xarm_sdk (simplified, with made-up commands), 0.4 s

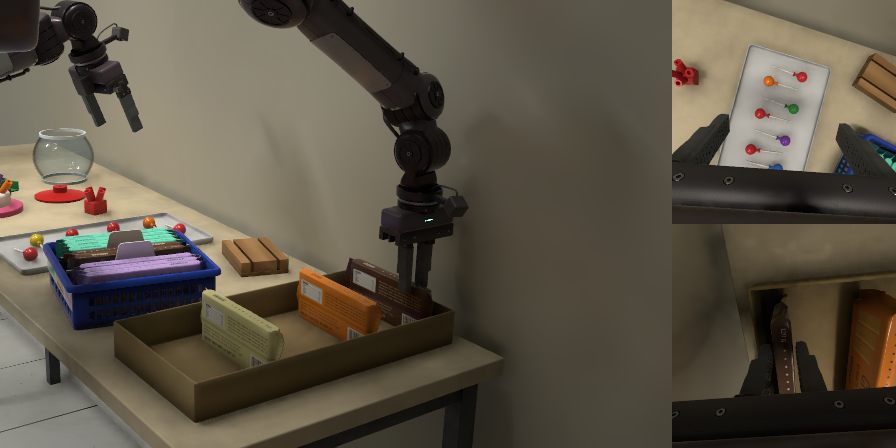R 498 -523 87, 0 0 -100, -98 19 0, 24. L 450 161 241, 37 -6 -93, -2 -100 6, 110. Base. Camera -587 -1284 564, 73 62 -28, 66 -75 4
right.set_servo_cartesian([498.1, -522.9, 86.6, 179.9, 0.2, -101.2])
right.set_gripper_position(182)
left.set_servo_cartesian([450.3, 160.7, 241.4, 176.1, -21.8, 0.6])
left.set_gripper_position(850)
base.move(0.0, 0.0, 0.0)

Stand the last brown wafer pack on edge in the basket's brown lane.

right.set_servo_cartesian([498.2, -522.7, 89.5, 179.9, 0.2, -101.2])
right.set_gripper_position(116)
left.set_servo_cartesian([450.4, 160.7, 241.3, 176.1, -21.8, 0.6])
base.move(-0.1, 0.1, 0.0)
